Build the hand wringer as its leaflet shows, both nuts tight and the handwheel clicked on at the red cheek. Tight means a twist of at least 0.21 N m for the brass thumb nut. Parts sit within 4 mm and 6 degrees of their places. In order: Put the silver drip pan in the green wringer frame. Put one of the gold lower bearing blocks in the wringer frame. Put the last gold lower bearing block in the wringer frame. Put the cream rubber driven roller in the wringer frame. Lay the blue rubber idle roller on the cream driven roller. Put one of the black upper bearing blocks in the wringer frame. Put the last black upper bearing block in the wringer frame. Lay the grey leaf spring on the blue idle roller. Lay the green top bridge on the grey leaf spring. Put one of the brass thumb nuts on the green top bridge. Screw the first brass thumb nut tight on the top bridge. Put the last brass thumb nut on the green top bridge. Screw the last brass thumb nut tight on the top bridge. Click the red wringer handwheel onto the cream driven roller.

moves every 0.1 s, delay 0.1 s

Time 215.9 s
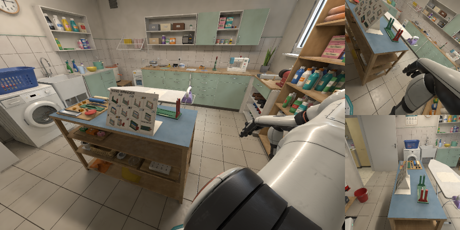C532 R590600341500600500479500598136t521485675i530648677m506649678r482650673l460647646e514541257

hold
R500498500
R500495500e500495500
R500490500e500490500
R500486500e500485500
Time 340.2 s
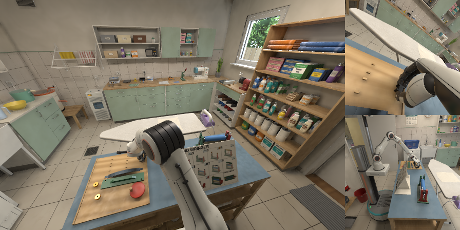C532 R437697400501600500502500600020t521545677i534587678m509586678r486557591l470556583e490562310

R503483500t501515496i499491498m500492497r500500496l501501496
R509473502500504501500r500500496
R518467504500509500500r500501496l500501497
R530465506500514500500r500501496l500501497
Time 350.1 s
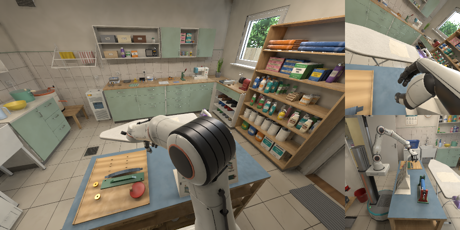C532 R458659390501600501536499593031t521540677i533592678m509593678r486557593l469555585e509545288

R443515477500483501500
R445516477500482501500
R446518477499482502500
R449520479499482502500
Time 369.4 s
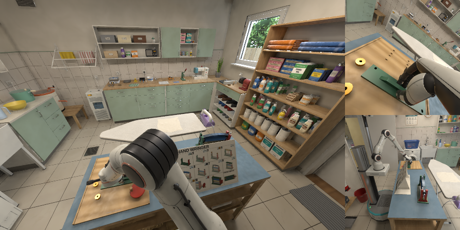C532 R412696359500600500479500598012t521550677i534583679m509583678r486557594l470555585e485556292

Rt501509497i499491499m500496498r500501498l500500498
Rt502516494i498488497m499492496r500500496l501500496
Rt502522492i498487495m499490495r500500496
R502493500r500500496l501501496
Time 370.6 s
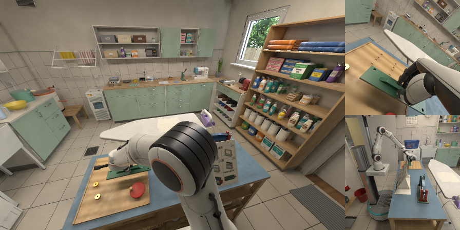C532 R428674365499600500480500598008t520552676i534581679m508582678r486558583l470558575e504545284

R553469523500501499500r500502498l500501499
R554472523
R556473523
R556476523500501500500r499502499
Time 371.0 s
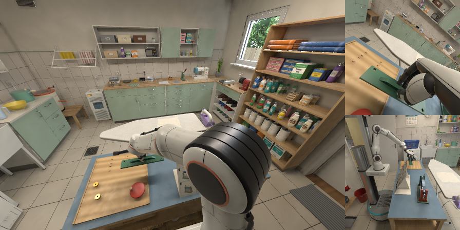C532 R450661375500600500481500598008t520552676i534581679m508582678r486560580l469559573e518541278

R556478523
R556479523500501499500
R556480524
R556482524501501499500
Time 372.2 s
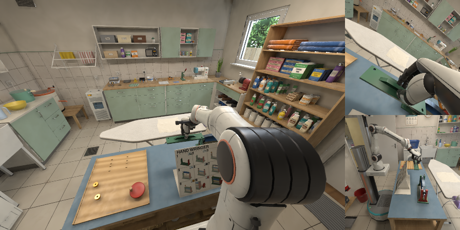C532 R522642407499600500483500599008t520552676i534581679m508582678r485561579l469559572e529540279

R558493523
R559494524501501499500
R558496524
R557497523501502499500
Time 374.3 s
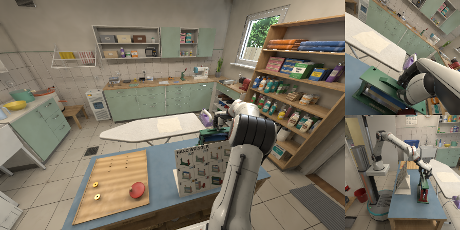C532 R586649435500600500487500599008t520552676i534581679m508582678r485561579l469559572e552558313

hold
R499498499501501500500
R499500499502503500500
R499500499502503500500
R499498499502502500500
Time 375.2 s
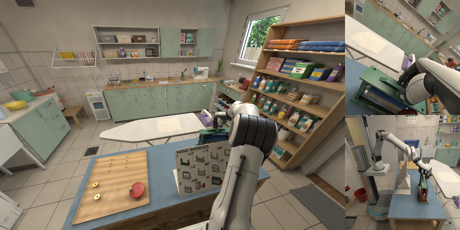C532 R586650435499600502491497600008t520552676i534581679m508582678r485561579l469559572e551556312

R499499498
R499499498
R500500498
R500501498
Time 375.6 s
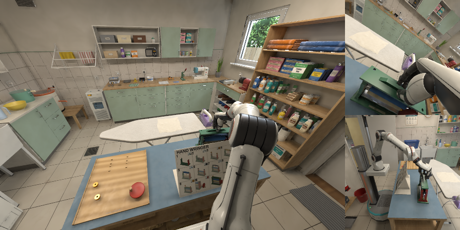C532 R586650435499600502491498600008t520552676i534581679m508582678r485561579l469559572e551556312

R499502499
R499502499
R499502499
R499502498
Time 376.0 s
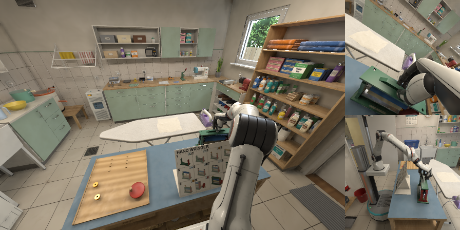C532 R586652435500600502491498600008t520552676i534581679m508582678r485561579l469559572e552557312

R499502498
R499502499501500500500
R500502499
R500502499
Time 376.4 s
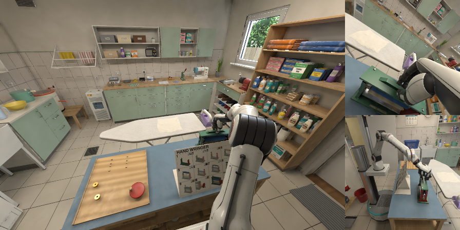C532 R586654435499600503491497600008t520552676i534581679m508582678r485561579l469559572e552557313

R499502499
R499502498
hold
Rt504521493i498487495m500489495
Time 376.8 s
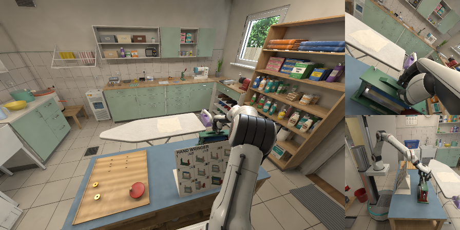C532 R586656435499600503491497600008t520552676i534581679m508582678r485561579l469559572e552558313

R499499499
hold
R499501499t503516495i498490497m499492497
Rt501506499i499497499m500497499
Rt500499500i500501500m500501500
Ri500502500m500502500
Rt500499500i500502500m500502500
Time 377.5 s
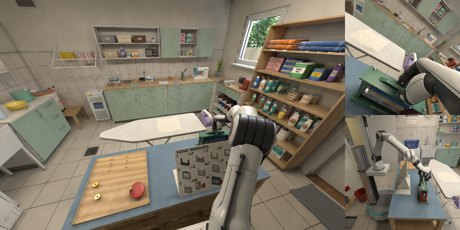C532 R586656435499600503491497600010t521550677i534581679m509582678r485561579l469559572e552558313

R499500498t500498500i500503500m500503500
Rt500495500i500507500m500505500r500499502l500499502
Rt501488500i499511500m500510500l500499504
Rt501487500m500508500r500497508l500498504
Rt501488500r500498505l501498508
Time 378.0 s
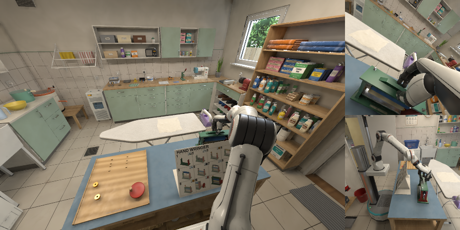C532 R586656435499600503491497600022t521545676i534589679m509589678r486560581l468558574e552558313

Rt500494500r501496506
Rt500502500i500500499r501498505l501501504
Rt500504500l501500502
Rt500504500r500500503l501500502
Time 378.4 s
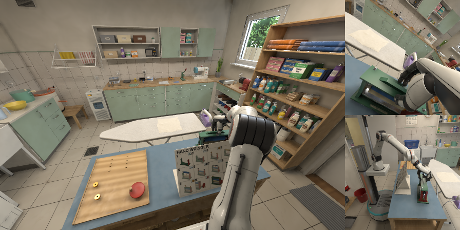C532 R586657435499600503491497600037t521535677i533594678m509594678r486556589l469557582e552558313

Rr499501502l501498502
Rr499501502l500499501
Rr500501502l500499501
hold
R500497499
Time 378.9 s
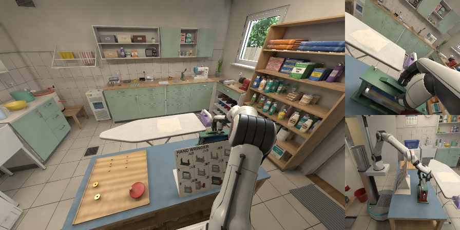C532 R586657435499600503491497600033t522539677i533594678m509594678r486557593l470555584e552558313

R500488499
R498479498
R490473495500497500500
R480473492500494500500
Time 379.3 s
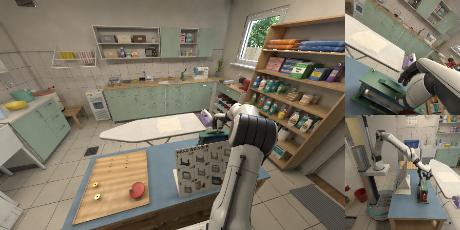C532 R585651435499600503490497599033t522539677i533594678m509594678r486557594l470555585e552557312

R464480487499488500500
R450489481499482500500
R444496478500480500500
R442499478500482500500
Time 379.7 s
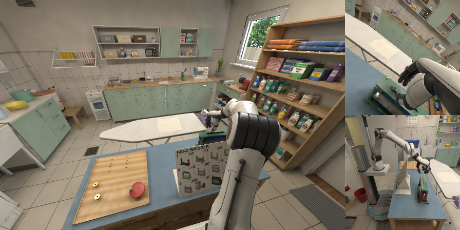C532 R569644429500600503470497595033t522539677i533594678m509594678r486557594l470555585e546552306

R441500478499484500500
R440501477498484501500
R441502477499485501500
R440504477499486501500
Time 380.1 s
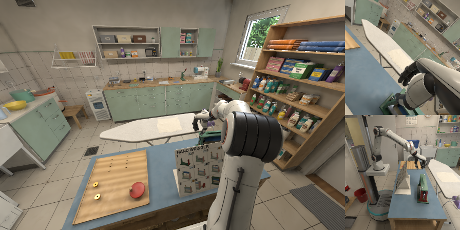C532 R544644420500600503448498585033t522539677i533594678m509594678r486557594l470555585e539547299

R441504478499487501500
R442504478499487501500
R442504478499487501500
R441505478499487501500
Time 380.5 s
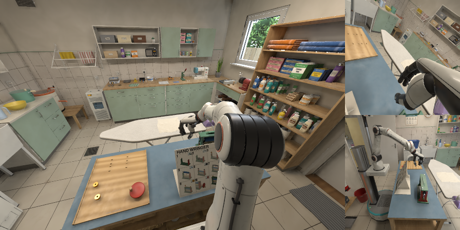C532 R518646410500600502432498574033t522539677i533594678m509594678r486557594l470555585e533544293

R441506478499488501500
R442506478499488501500
R442506478499488501500
R442506478500488501500
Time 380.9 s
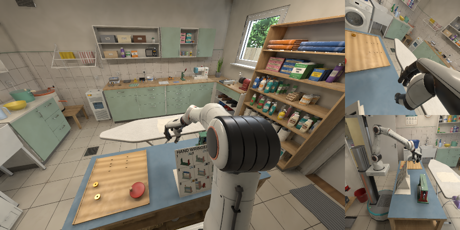C532 R493649401500600502420499560033t522539677i533594678m509594678r486557594l470555585e528543290

R443507478500488501500
R442507478499488502500
R442508478499488502500
R442508478500488501500
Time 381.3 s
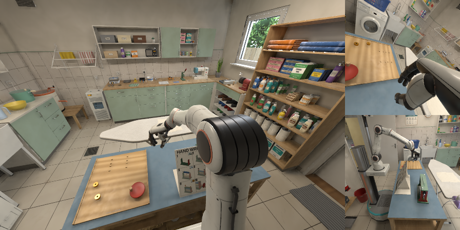C532 R468652392500600501411500545033t522539677i533594678m509594678r486557594l470555585e523543290

R442509477500488501500
R442509478500488501500
R443509479500488502500
R443510478500487502500
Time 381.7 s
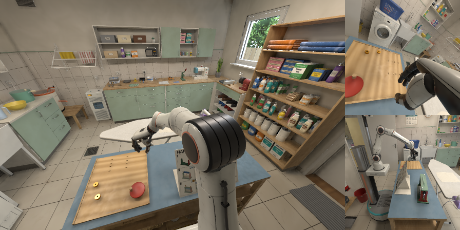C532 R443656383501600501404501528033t522539677i533594678m509594678r486557594l470555585e516545294

R443511478500487501500
R443512478500487501500
R442513478499487502500
R443513479499487502500
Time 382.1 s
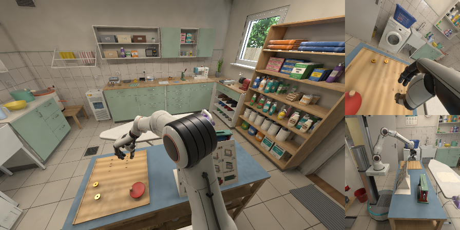C532 R419661374501600501400501508033t522539677i533594678m509594678r486557594l470555585e506549299

R444514479500486501500
R444516478500485502500
R446518479500485502500
R448519480500485502500
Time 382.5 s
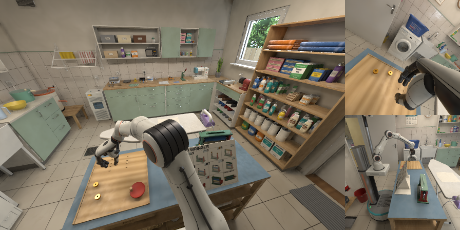C532 R394668365501600500401501487033t522539677i533594678m509594678r486557594l470555585e492558305

R454520483500484501500
R461522485500485501500
R471523488500489502500
R479523491499493502500
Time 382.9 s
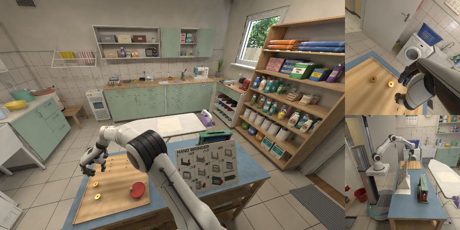C532 R376677358502600500406502465033t522539677i533594678m509594678r486557594l470555585e478572311

R488520495499496502500
R495517498
R499509499
hold
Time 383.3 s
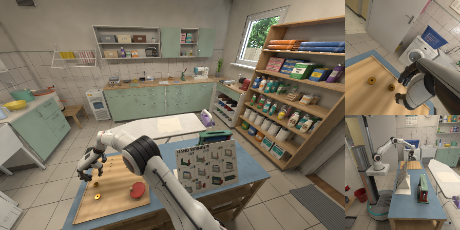C532 R371685356501600500408501460033t522539677i533594678m509594678r486557594l470555585e472580313

hold
hold
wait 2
R502499500
R504499500
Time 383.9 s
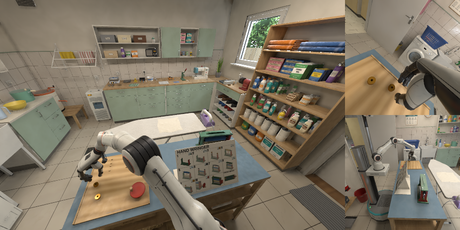C532 R371685356500600500408500460033t522539677i533594678m509594678r486557594l470555585e472580313

hold
hold
hold
R500503494
R499509489501500500500
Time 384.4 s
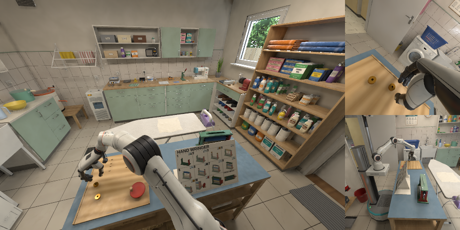C532 R371685356500600500408500460033t522539677i533594678m509594678r486557594l470555585e472580314

R498515487
R498517489
R500518493
R501517496
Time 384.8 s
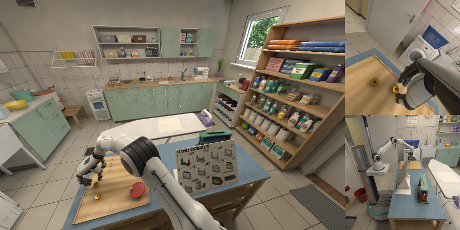C532 R370691352501600500408501460033t522539677i533594678m509594678r486557594l470555585e471580312

R501513498
R501509499
R501504500
R501501499
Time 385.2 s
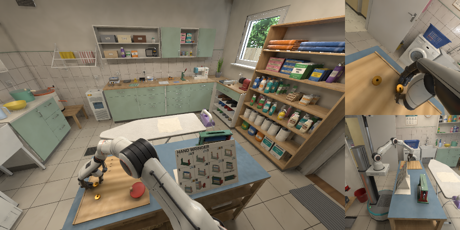C532 R370698351501600500408501460033t522539677i533594678m509594678r486557594l470555585e469583313

hold
hold
hold
Rt500503500i500498500m500497500
Rt500505500i500496500m500495500
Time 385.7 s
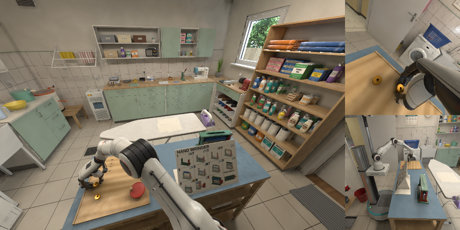C532 R370698351500600500408501460033t522539677i533594678m509594678r486557594l470555585e469583313

Rm500495500
Rt500504500i500496500m500495500
Rt500501500i500496500m500495500
Rt500499500i500496500m500499500
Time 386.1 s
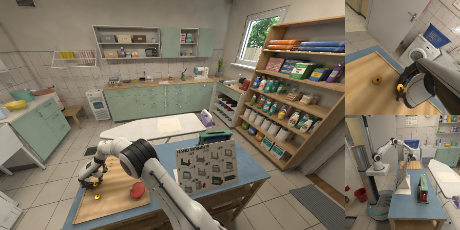C532 R370698351500600500408501460024t522543677i534589678m509588678r486557594l470555585e469583313

Rt500503499i500500499m500498499
Rt500508498i500500499m500498498r499501498l501501498
Rt501511497i500499499m499496498r500500496l501501496
Rt500508499m499497499r500500496
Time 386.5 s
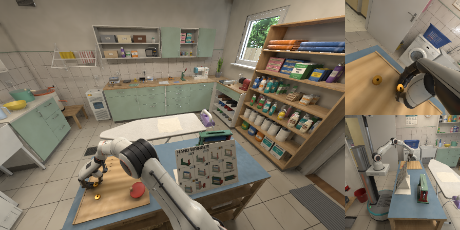C532 R370698351500600500408501460023t522544676i534589677m509588678r486557592l470556584e469583313

R502497500t500506499i499497500m500496499r500500496l501501496
R503488500r500500496l501501496
R506478501500501500500r500500496
R514468504500505500500t501507498r500501496l500501497
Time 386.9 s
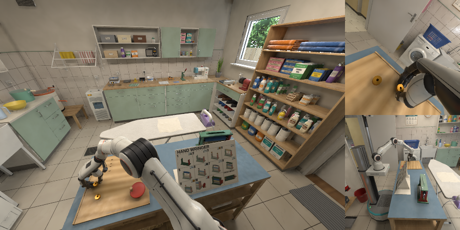C532 R371696351500600500408500460022t521545677i533589678m509588678r486557587l470557578e470582313

R523464507500509500500m499495498r499501496l500500497
R534461511500514500500i500496499r499501496l500501497
R543461513500517499500t501508498r499501497l500501497
R550464515500518499500m500495498r500502498
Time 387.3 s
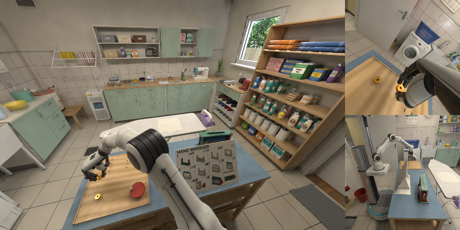C532 R382681355500600501403500476022t522545676i534588678m508587678r486558582l469558574e479569309

R553467516500518499500t501509498i499495499m500494498r500502498l500501498
R555470517500517499500
R556472518500516499500r499502498
R557475518500515498500
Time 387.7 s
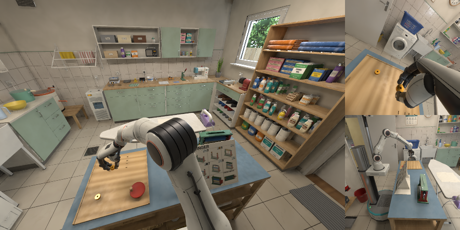C532 R404667363499600501400499503021t522545677i534588678m509587678r486560580l469559572e496553301

R558477518499515498500
R558478518499515498500
R559479519500514498500
R560481519500514498500
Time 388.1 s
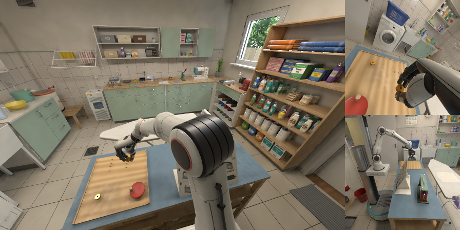C532 R428657371499600500403499526021t522545677i534588678m509587678r485561579l469560572e511545292

R560483519500514498500
R560484519500513498500
R560484519500513498500
R560485520500513498500
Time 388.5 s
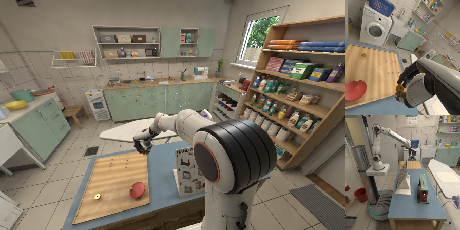C532 R454650379499600500411499545021t522545677i534588678m509587678r485561579l469560572e521542284

R560487520500513498500
R560488520499513498500
R561489520500514498500
R562489520500514498500
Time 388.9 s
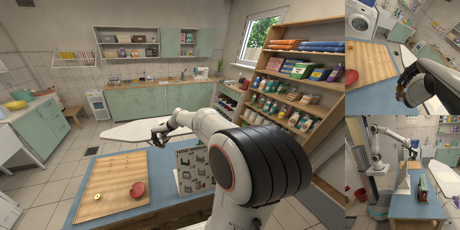C532 R479645388499600500422500562021t522545677i534588678m509587678r485561579l469560572e526540278

R562490519500513498500
R561491520500513498500
R561492520500513499500
R561493520500513499500
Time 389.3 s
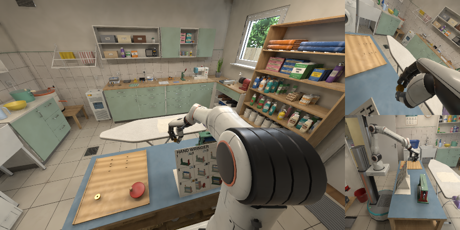C532 R505641396499600500436500577021t522545677i534588678m509587678r485561579l469560572e529540277

R561494520500514498500
R561495520500514498500
R562495521500514498500
R563496521500514498500
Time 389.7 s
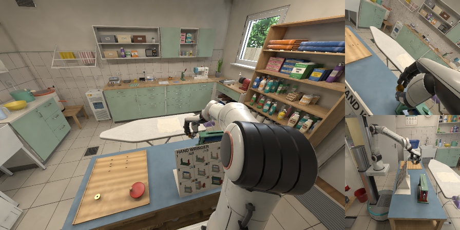C532 R531638405499600500453500588021t522545677i534588678m509587678r485561579l469560572e532541282

R563497520500515498500
R562498520500515499500
R562499520501515499500i499495498m500496499
R561500520501516498500
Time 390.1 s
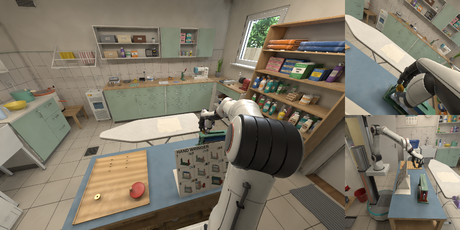C532 R557637414499600499473501596021t522545677i534588678m509587678r485561579l469560572e537543290

R561501520501516498500
R560503520501517498500
R561504520500518498500
R561506520500519498500
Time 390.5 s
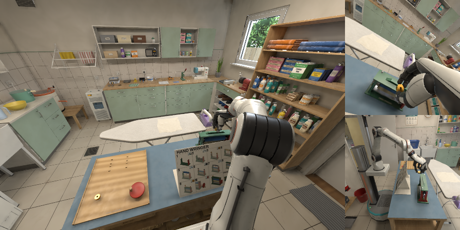C532 R583638423499600499498501600021t522545677i534587678m509587678r485561579l469560572e545548299

R558508519501519498500
R551511517501519498500
R544512514501519498500
R534514511501515498500
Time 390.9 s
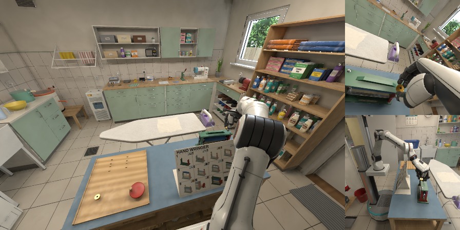C532 R607643430498600498526502597021t522545677i534587678m509587678r485561579l469560572e553555309

R524514508501510498500
R515515505501505498500
R507514502501502498500
R502509500
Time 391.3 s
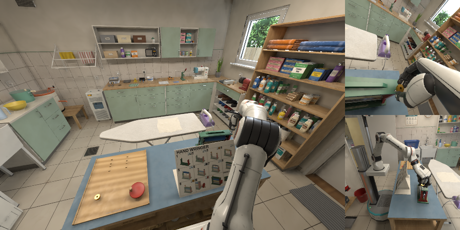C532 R616649434499600499538502592021t522545677i534587678m509587678r485561579l469560572e558561315

Rt500509498
Rt500508498i499496499
Rt500507498i499497499m500497498
hold
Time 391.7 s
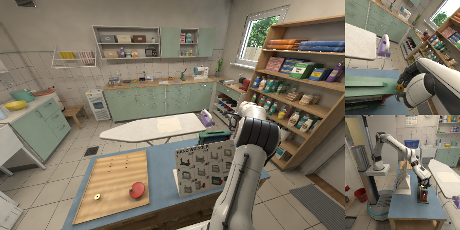C532 R617651434500600499538501592021t521544677i533587678m509587678r485561579l469560572e558561315

Rt501507498r500500501
R498499498l501500501
hold
hold
